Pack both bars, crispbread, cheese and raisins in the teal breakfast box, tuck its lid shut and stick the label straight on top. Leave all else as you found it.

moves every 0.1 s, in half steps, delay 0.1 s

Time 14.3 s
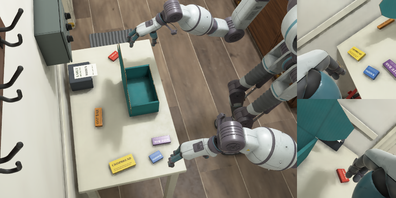C558 R492807530481598504403482482090t522503653i530613655m506613654e621812572 L539795367499600502598501518119t521514652i530370654m506370654e673779361

R434532513486462507500t500505500i500496500m500498500 L398534504500480504500
R433524515486462499500t499500500i500501500m500499500 L396532504498480504500
R429522515490462492500t500501500i500499500m500498500 L396532506498480502500
R421514515495462488500t500505500i500496500 L394532508498484502500
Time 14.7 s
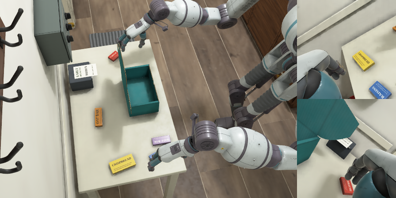C558 R478812532482598493411480458082t521507653i530610655m506609654e610805587 L518801367498600502595501532119t521514652i530370654m506370654e653784364

R419510515501464486500t501515500i500490500m500495500 L394534508496488502500
R418506513507466484500t500501500i500499500m500499500 L396536506496492502500
R424504511511466484500 L398536504498494500500
R438500507511468488500 L400534504498496500500
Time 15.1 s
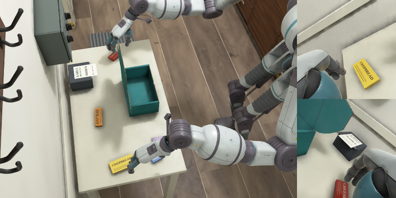C558 R463814535495600495423493436073t521512654i530605655m506606654e587792591 L497809368498600501592501538119t521514652i530370654m506370654e632787370

R456502506508472492500 L406534506
R476504503504478496500 L426530507
R490500502502486500500t500499500 L448522504498500502500
L474512503
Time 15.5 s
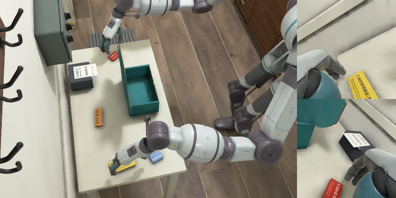C558 R457815536499600499435499424076t521510653i530607655m506607654e577785590 L481815369499600500592501539119t521514652i530370654m506370654e618786376

L492504502498500502500
hold
hold
R501510486 L490510504500498500500
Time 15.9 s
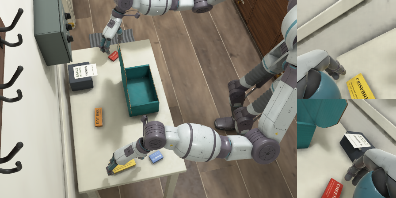C558 R457815536499600499435498424077t521510653i530607655m506607654e577785590 L480815369498600499592502539119t521514652i530370654m506370654e617787377

R501520472 L482522507
R502528462 L476530511
R502530464 L478532509
R503534476500498500500 L486532507
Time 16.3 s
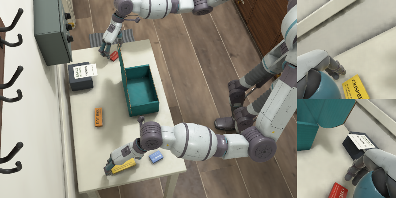C558 R457820529499600499435498424077t521509653i530607655m506607654e577786586 L476821371499600500592501540119t521514652i530370654m506370654e613788380

R501534488 L496532502
R502530496 L500528502500498502500
R502528498 L500526502
R500518502 L500516500
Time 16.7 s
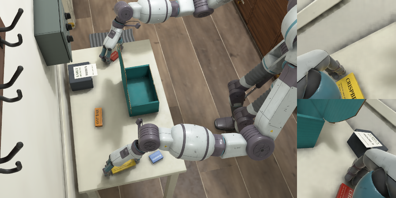C558 R457825527499600499435498424077t521509653i530607655m506607654e578787584 L475826371498600500591502541119t521514652i530370654m506370654e614789382

R502518502
hold
hold
R500508502 L498506500t500497501i500503501m500504501
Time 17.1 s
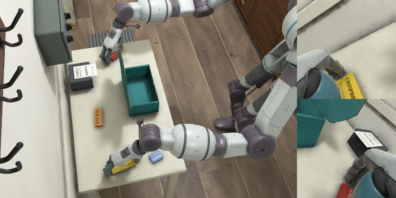C558 R457825527499600499435499424077t521510653i530607655m506607654e577787584 L475826371497600499591503541119t521514652i530370654m506370654e614789382

R500500502t501499500 L498502500t500495501i500505501m500506500
R498498500
Li500505500m500506501
R500498500t501499500 Lt500494501i500505500m500507501
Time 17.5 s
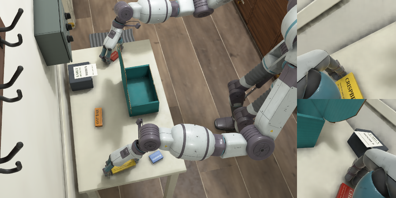C558 R457825528499600499435499424077t522509653i530607655m506607654e578787585 L475826371498600499591502541115t521510653i530377655m506373654e614789382

Lt500492501i500504500
Rt499500500 Lt500496501i500504500
Rt499500500 L502502498t500500501i500499500m500506500
L502488498500502498500
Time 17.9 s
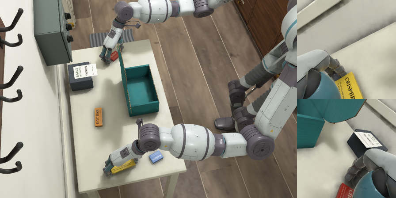C558 R457825528499600499435498424078t521509653i530607655m506607654e578787585 L475826371498600499591502541109t521508653i530379654m506378654e614789382

L504474500500504498500m500506500
L514468507500514500500t500494501i500505500m500501500
L533472517498526500500t500485503i500511502m500503501
L553470530496534502500t500476503i500515502m500506501
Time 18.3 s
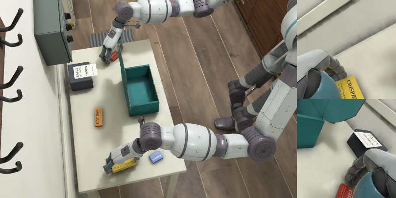C558 R457825528499600499435498424078t521509653i530607655m506607654e578787585 L478820373498600498595502532104t522505654i530383655m506379654e617788378

L570462541496536504500t500477502i500513501m500510500
L580460553496536502500t499481502i500506500m501514500
L583458561496534502500m501515500
L579458565496532502500t499481501i500507500
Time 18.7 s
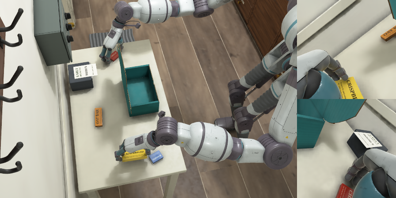C558 R457824528499600499435498424078t521509653i530607655m506607654e578787585 L493812383494600495600506507097t522501655i530389656m506378654e632786369

L573460569496532502500
L565460577494534502500
L560462584494536502500
L550464590492536502500
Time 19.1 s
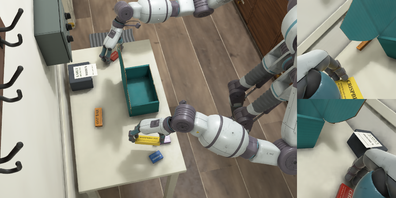C558 R457825528499600499435498424078t521509653i530607655m506607654e578787585 L507804398490599491598509483097t522501655i530389656m506378655e642782364

L538466594492536502500
L522470599494538500500
L510472602496538500500
L498478602498538498500
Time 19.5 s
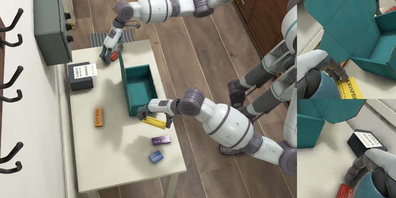C558 R457825528499600499435498424078t521509653i530607655m506607654e578787585 L512798418486598489590508458097t522501655i530389656m506378655e639780362

L486482603500538498500
L472488603504538496500e419510535
L460494602506538492500e408512546
L450498598508536490500t498481502
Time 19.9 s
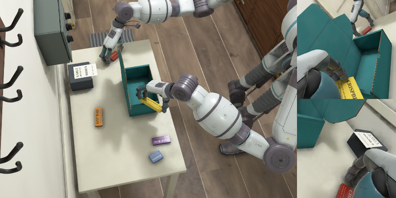C558 R457825528499600499435498424078t521509653i530607655m506607654e578787585 L508795439486599493576506435097t522501655i530389656m506378655e623782368

L446500594507536488500
L442504591507534486500t498480501m501515500
L441504583507530486500
L453506566505524488500
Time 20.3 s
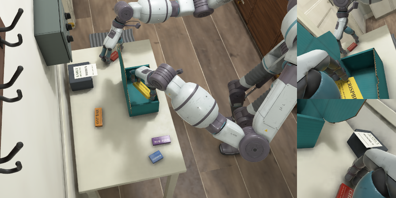C558 R457825528499600499435498424078t521509653i530607655m506607654e578787585 L496796458495600500559503419097t521501654i530390656m506378655e601781380

L466506547504518492500
L483504525
hold
hold
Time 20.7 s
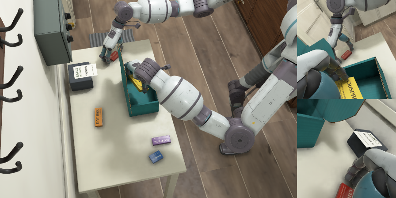C558 R457825528499600499435498424078t521509653i530607655m506607654e578787585 L492797464499600501552502415097t521501654i530390656m506378655e594780386

hold
R500502502t500502500i500499500m500498500 L500516500
R500504502t500505500i500496500m500495500 L500538500
Ri500496500m500495500 L502566500
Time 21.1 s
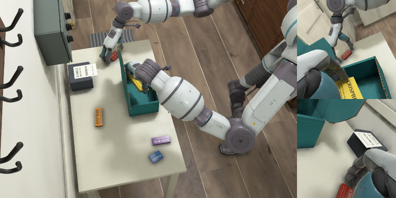C558 R457825528499600499435498424075t521510653i530606655m506605654e578787585 L492801464499600501553502415097t521501654i530390656m506378655e595781386

Rt500505500i500496500m500495500 L502580500
Rt500505500i500496500m500495500 L502582500
Ri500495500m500495500 L500568502t500480502i499506501
Rt500504500i500495500m500495500 L500552500
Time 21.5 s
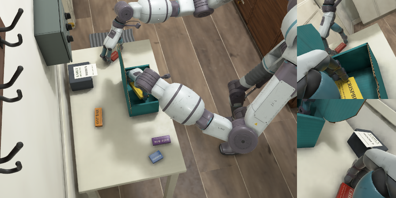C558 R457825528499600499435498424064t521515653i530600655m506598655e578787585 L492816464499600502553502415097t521501654i530390656m506378655e600785388

Rt500504500i500495500m500495500 L500538500500500500500t500485501i499505500m501511500
Rt500504500i500495500m500495500 L500522500t500495500i500501499m500504500
Rt500499500i500495500m500499500 L502514500t499500500i500499500m500499500
R498492500t500499500i500494500 Lt500500501
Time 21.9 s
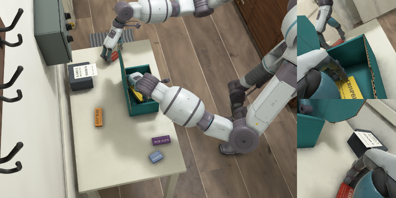C558 R457825528499600499435498424058t521516653i530594655m506594655e578787585 L492821464499600502553503415099t521503654i530389655m506378654e601787388

R500482500t500505500i500497500m500498500 L500502502i501499500m500499500
R510472500496500502500t501516499i500493499m500495499 L498484500t501504500i500495500m500497500
R524470501492498504500t502525496i500488497m500492498 L500464500t500506499i500491500m500495500
R540470500488496508500t502525496i500486497m500492498 L500436498t500509498i500487499m500493500
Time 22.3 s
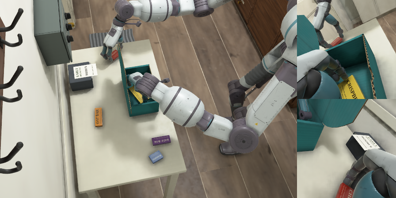C558 R459820528497600497436496423055t521518653i530593655m506593655e580788587 L492819464499600502553502415106t521506654i530383656m506375655e600786388

R554466498486496511500t502526496i500484497m500490498e557532522 L504418498498500502500t500507498i500490498m500496500
R564470493485496513500 L514416495492496510500i500493498
R566468489485496513500 L526430493487494519500t501498501i500501500m500502500e517494475
R565466483486494511500 L535448486483492527500t500493501i500506501m500505500
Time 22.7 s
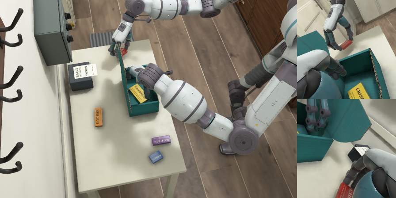C558 R471814526488598486439482423054t522518653i530593655m506593655e593795592 L495803463492600497554502416119t521512652i530373654m506371655e600783384

R561464477490492506500 L539466484481492529500t500490501i500510501m500508500
R555464470496490504500 L539478482479490531500t500489500i500510500m500510500
R548466460500490502500 L539484480479490533500t500492500i500510499m500510500
R540466450504488500500 L541488478481492533500i500510500m500511500
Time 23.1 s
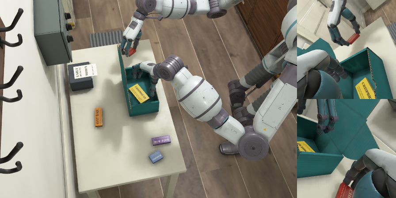C558 R483806520485597482445477420054t522518653i530593655m506593655e600798594 L502796459471594482560503420093t521498655i530387655m506383655e610784377

R536466444506486498500 L545494474481492533500t500498499i500510500m500511500
R527466439510484496500 L547494468485492535500t500494500i500510500m500511500
R521472435512484495500 L548496460491492534500t500491500i500510500m500511500
R517472431512486495500e450486462 L548500442505498532500t500491500i500505500m500511500
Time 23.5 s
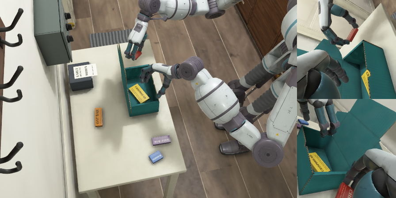C558 R489800508488598487453483413054t522518653i530593655m506593655e593796591 L511794452451582471563510423074t521493654i530400655m506397655e628786371

R515476427512486493500e450486456 L543504426517504525500t500491500i500505500m500505500
R511480425512488493500e450484452 L533510417524512511500t500490500i500504500m500505500
R507482426510488494500 L519514417528518499500t500501500i500502500m500502500
R503490430508490494500 L505518422526522489500t500494499i500507499m500505499e534374402
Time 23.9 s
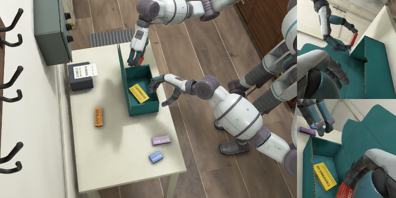C558 R492795493493600494461492408054t522518653i530593655m506593655e584793581 L518795438441580487555528421058t521483654i530405655m506404655e649770352

R501494434506492494500 L499520428521524483500t500499500i500501500m500501500e502370414
R501496438504494496500 L493518434515522479500t500495500i500499500e475368425
R504498442502494496500 L491518436511520478500e466384443
R502498444502494496500 L491518434507518476500e471428469
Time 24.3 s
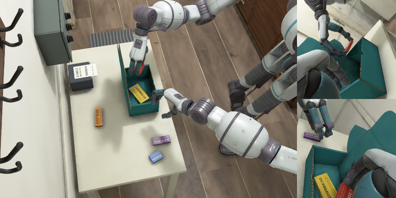C558 R492794480497600497465496406054t522518653i530593655m506593655e577790572 L518800425452587504546530417054t521480654i530406655m506406655e646746337

R503504440e469480483 L491522432503520474500e476476493
R505510440500496496500e470480489 L489528432501524470500
R504506450e477482487 L485526433499524468500
R504510460e486488493 L487528434495522468500
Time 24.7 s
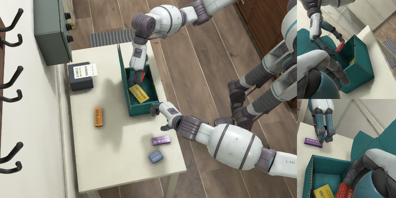C558 R494796468500600498468498405054t522518653i530593655m506593655e571787568 L517805412471595510538522410053t521479654i530405655m506405655e641744337

R503508474500498500500e486486507 L487528434491522468500
R501506488e488486510 L487530438487522469500
R502502494e494494508 L488528446487522471500
L490524456487520477500
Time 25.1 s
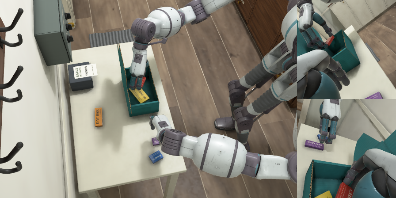C558 R494797465500600499469499405054t522518653i530593655m506593655e569784569 L515812399492599506527508404053t521479654i530405655m506405655e629748341

L495518472489516484500
L495508486494512492500
hold
R500500502 L500500498498502498500
